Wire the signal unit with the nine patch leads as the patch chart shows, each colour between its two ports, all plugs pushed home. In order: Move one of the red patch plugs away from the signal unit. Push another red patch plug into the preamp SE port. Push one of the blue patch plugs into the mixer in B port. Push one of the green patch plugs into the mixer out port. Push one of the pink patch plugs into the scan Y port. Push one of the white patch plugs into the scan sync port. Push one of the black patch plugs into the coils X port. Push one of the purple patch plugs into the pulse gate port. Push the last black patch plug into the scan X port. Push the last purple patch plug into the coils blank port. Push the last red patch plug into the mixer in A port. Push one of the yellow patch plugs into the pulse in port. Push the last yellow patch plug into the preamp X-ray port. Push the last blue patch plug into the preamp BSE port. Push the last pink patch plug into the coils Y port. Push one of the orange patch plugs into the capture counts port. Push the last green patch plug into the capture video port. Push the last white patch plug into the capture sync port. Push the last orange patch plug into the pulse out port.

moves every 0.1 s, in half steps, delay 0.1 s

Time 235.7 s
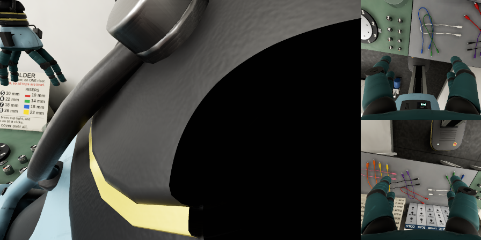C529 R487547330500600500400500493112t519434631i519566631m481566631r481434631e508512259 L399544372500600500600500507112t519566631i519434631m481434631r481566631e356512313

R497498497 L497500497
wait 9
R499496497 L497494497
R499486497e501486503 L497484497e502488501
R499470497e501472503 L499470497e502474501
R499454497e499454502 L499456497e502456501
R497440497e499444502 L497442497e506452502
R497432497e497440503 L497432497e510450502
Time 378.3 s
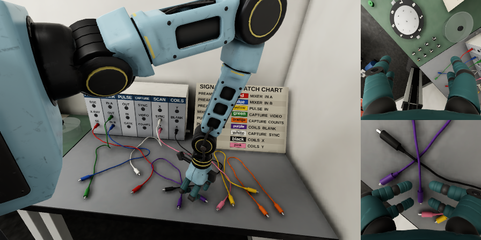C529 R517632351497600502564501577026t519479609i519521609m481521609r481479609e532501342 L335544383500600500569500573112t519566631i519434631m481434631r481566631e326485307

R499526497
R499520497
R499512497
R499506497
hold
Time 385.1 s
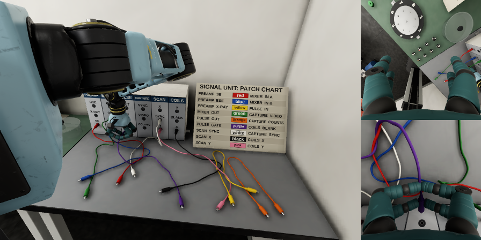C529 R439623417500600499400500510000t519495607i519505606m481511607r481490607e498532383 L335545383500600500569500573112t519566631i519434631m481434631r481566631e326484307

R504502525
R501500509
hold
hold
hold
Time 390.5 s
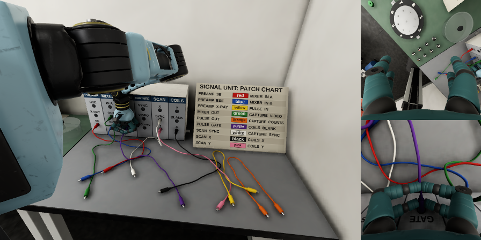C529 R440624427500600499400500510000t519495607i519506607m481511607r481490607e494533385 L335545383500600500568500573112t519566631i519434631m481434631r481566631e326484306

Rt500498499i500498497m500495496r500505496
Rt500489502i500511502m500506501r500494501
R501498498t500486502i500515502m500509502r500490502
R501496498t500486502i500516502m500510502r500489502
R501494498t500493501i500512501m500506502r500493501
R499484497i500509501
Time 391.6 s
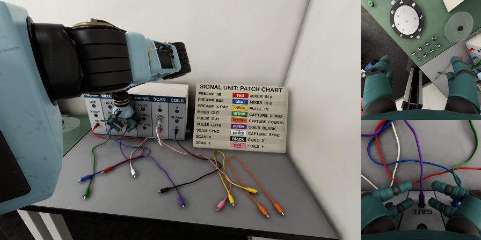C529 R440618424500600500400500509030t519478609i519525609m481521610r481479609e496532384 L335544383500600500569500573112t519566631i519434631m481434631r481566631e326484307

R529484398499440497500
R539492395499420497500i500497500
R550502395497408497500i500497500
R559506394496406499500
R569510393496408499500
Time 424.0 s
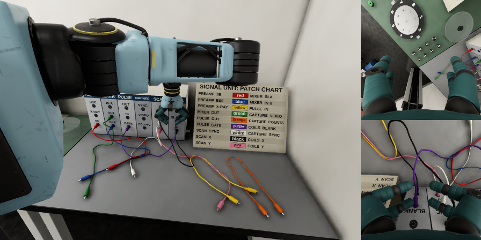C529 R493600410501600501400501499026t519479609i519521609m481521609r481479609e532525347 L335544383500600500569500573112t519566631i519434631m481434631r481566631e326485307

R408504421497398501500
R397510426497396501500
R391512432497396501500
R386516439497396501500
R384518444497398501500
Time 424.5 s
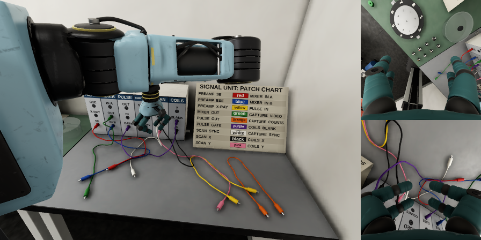C529 R472601393501600501428501430026t519479609i519521609m481521609r481479609e530523352 L335544383500600500569500573112t519566631i519434631m481434631r481566631e326485307

R386524451499396502500
R387530458499396502500
R399542467499392502500e422498597
R409552475499390502500e415496590
R430566483499390502500
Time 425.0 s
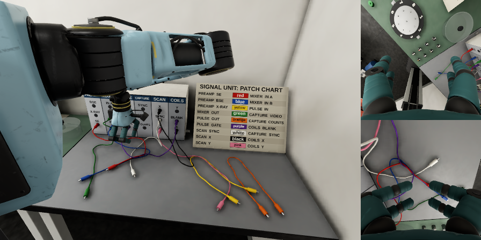C529 R451606385501600500487500401026t519479609i519521609m481521609r481479609e520523368 L335544383500600500569500573112t519566631i519434631m481434631r481566631e326484307

R449578488499394502500
R469588491499410502500
R484588496499430502500e456536526
R494570498501458503500
R499546497501478503500
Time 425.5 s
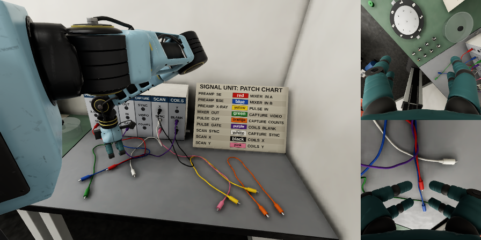C529 R441623383501600499557499418026t519479609i519521609m481521609r481479609e504528380 L335544383500600500569500573112t519566631i519434631m481434631r481566631e326484307

R501522498
hold
hold
hold
Rm500496503r500504503
hold
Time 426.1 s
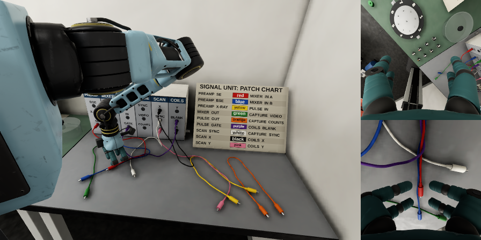C529 R441628383500600500562500421026t519479609i519521609m481521609r481479609e504529380 L335544383500600500569500573112t519566631i519434631m481434631r481566631e326484307

Rm500495503r500505503
Rm500495503r500505503
Rm500495502r500505502
Rm500495502r500505502
Rm500495502r500505502
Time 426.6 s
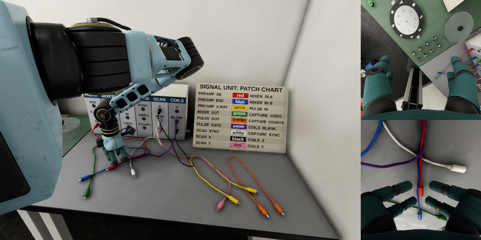C529 R441628383500600500562500421026t519479609i519521609m481515614r481485613e504529380 L335544383500600500569500573112t519566631i519434631m481434631r481566631e326484307

Rm500495502r500505502
Rm500495502r500505502
Rm500495502r500505502
Rm500495502r500505502
Rm500495501r500505501
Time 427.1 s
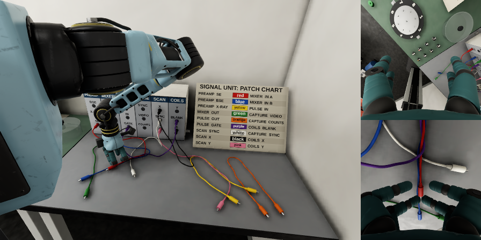C529 R441628383500600500562500421026t519479609i519521609m481508617r481492616e504529380 L335544383500600500569500573112t519566631i519434631m481434631r481566631e326484307

Rm500494501r500506501
Rm500494501r500506501
R501500498m500494501r500506501
R504504501m500494501r500506501
R506506502m500494501r500506501
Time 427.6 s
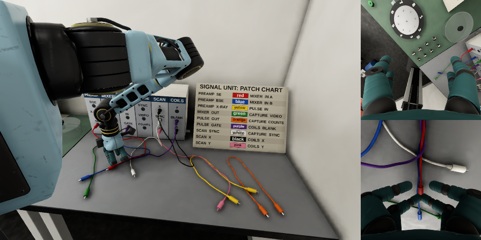C529 R441628383500600500562500421026t519479609i519521609m481506623r481494623e504529380 L335544383500600500569500573112t519566631i519434631m481434631r481566631e326484307

R506508502501500498500m500494501r500506501
R504508501m500494501r500506501
R501508498m500496501r500504501
R501508498m500498502r500502502
R499508497r500501502
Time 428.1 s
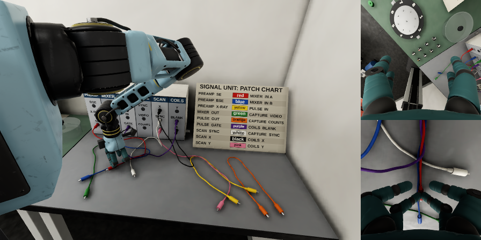C529 R442630384500600500562500421026t519479609i519521609m481507628r481494628e503530381 L335544383500600500569500573112t519566631i519434631m481434631r481566631e326484307

R501498498
Rm500497501r500503501
Rm500496501r500505500
Rm500495500r500507499
Rm500494499r500508498
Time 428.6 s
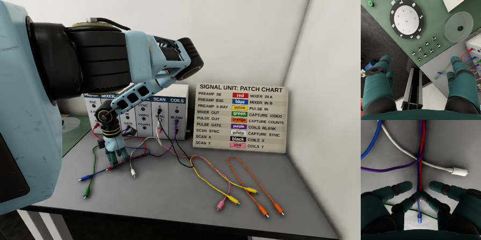C529 R442629384500600500562500421026t519479609i519521609m481506630r481494630e504529380 L335544383500600500569500573112t519566631i519434631m481434631r481566631e326484307

Rm500493497r500509496
Rm500494496r500507496
Rm500497497r500503497
R501498498500500500500m500498498r500502498
Rm500498499r500502499
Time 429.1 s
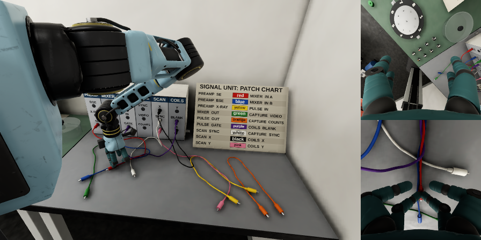C529 R442629384500600500562500421026t519479609i519521609m481506630r481494630e504529380 L335544383500600500569500573112t519566631i519434631m481434631r481566631e326484307

Rr500502499
Rm500498499
hold
R499500497
R499502497
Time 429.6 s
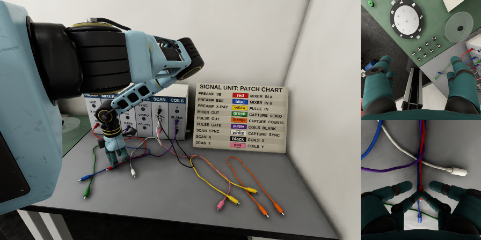C529 R442629384500600500562500421026t519479609i519521609m481507630r481493630e504529380 L335544383500600500569500573112t519566631i519434631m481434631r481566631e326484307

R499504497
hold
R500504496m500497499r500503499
R494502487m500496499r500504499
R489502477m500494498r500506498
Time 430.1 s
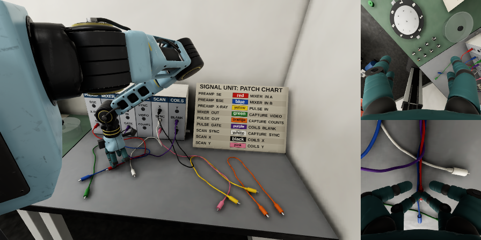C529 R442629384500600500562500421026t519479609i519521609m481506629r481494630e504530380 L335544383500600500569500573112t519566631i519434631m481434631r481566631e326484307

R484502458502498501500m500493498r500507497
R482502444502492501500m500492497r500509496
R489502445501484498500m500496498r500507497
R494502453501474498500m500498499r500504498
R499502463501466498500r500503499
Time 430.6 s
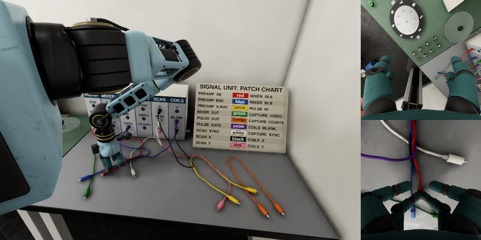C529 R439629376500600500566501424026t519479609i519521609m481506630r481494630e502531381 L335544383500600500569500573112t519566631i519434631m481434631r481566631e326484307

R500502472500462500500m500498499r500504499
R498502476498462499500r500506498
R499502478498460499500r500508497
R499502478500460500500r500509497
R499502478501460498500r500510496
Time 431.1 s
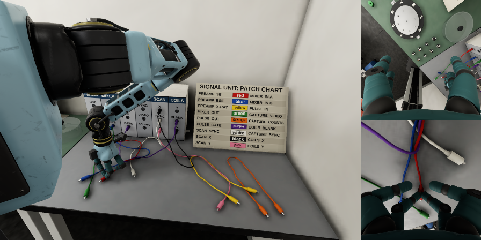C529 R438629371500600500583500444026t519479609i519521609m481508630r481495629e501531382 L335544383500600500569500573112t519566631i519434631m481434631r481566631e326484307

R499502480501460498500r500510496
R499502478501460498500r500505498
R499502478500460500500r500501499
R501502475500460500500m500493497r500500499
R500502472500462500500m500489496r500500499
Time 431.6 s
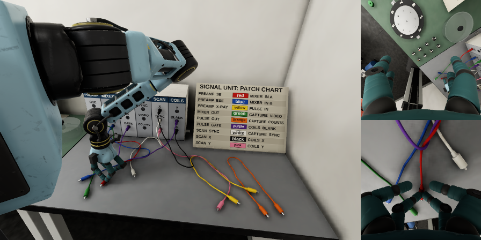C529 R438629368500600500595500469026t519479609i519521609m481508630r481495629e500531382 L335544383500600500569500573112t519566631i519434631m481434631r481566631e326484307

R502500465500464500500m500492497
R505502451500472500500m500496499
R509502446500482500500m500499499r500503499
R506502466
R500502494m500499499r500506499
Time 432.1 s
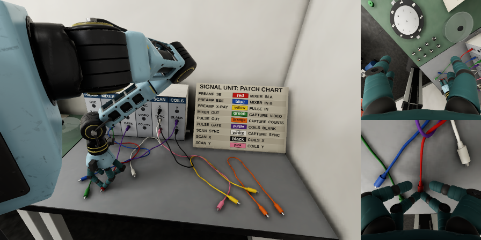C529 R439629359500600500599501489026t519479609i519521609m481506629r481493629e499533382 L335544383500600500569500573112t519566631i519434631m481434631r481566631e326484307

R497502514m500498499r500507499
R496500518m500496499r500507499
R497500514m500494498r500508499
Rm500491497r500508498
Rm500494498r500503498
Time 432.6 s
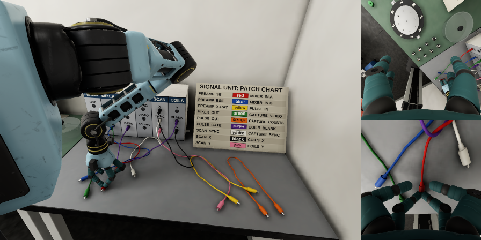C529 R438629362500600500599500490026t519479609i519521609m481508630r481496631e499532383 L335544383500600500569500573112t519566631i519434631m481434631r481566631e326484307

Rm500496499r500501498
Rm500497499r500500498
R501500498500500500500m500501499r500498499
R501496498m500537501r500480492
R500492500i500499500m500536502r500474491
